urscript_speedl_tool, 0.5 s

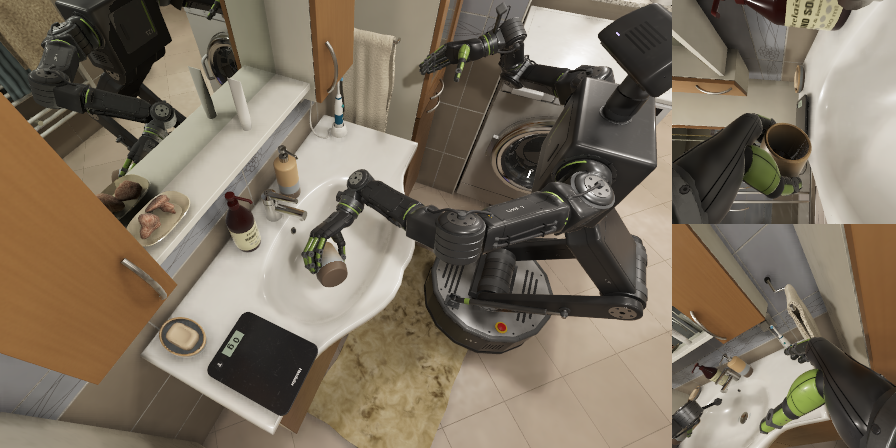R 294 608 953, -62 40 -68, -71 11 70, 96, tips 15 -12 123, 21 106 124, 4 106 125, -13 107 122, -28 104 102. L -36 791 415, 5 63 -78, 92 28 28, 62, tips 15 -9 125, 21 -84 125, 4 -88 125, -13 -89 122, -28 -82 109. Camera 884, -1 83 56, 100 2 0

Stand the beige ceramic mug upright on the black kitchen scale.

speedl(in_tool([0.000, -0.001, 0.000, 0.00, 0.00, 0.00]), a=5) # right
rq_move(0) # right
set_thumb([0.000, 0.000, 0.000]) # right
set_index([0.000, 0.000, 0.000]) # right
set_middle([0.000, 0.000, 0.000]) # right
set_ring([0.000, 0.000, 0.000]) # right
set_little([0.000, 0.000, 0.000]) # right
speedl(in_tool([-0.002, -0.002, 0.001, -0.23, 0.58, -0.33]), a=5) # left
rq_move(128) # left
set_thumb([0.000, 0.000, 0.000]) # left
set_index([0.000, 0.000, 0.000]) # left
set_middle([0.000, 0.000, 0.000]) # left
set_ring([0.000, 0.000, 0.000]) # left
set_little([0.000, 0.000, 0.000]) # left
